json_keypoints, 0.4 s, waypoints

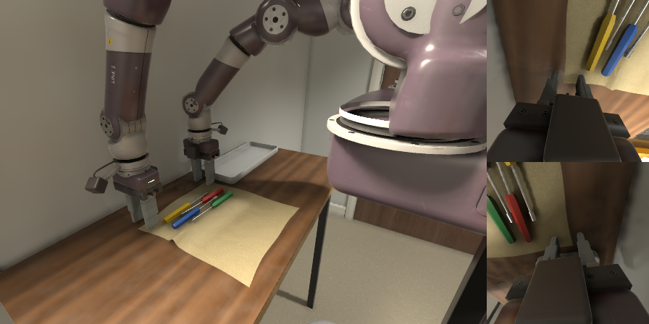R 534 30 22, -1 0 -100, 99 13 0, 36. L 496 250 22, 0 0 -100, -99 -13 0, 36. Base. Camera 42 458 351, 57 -72 -40, -79 -62 -1
{"right": {"points": [535.1, 29.6, 142.4, 506.6, 26.5, 22.5, 562.3, 33.8, 22.2]}, "left": {"points": [495.7, 250.3, 142.5, 468.2, 246.8, 22.4, 523.9, 254.1, 22.5]}, "base": [0.0, 0.0, 0.000]}

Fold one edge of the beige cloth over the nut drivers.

{"right": {"points": [535.3, 29.3, 128.6, 507.2, 26.4, 8.6, 562.9, 33.8, 8.6]}, "left": {"points": [493.2, 250.7, 128.9, 466.0, 247.3, 8.7, 521.5, 255.0, 9.0]}}
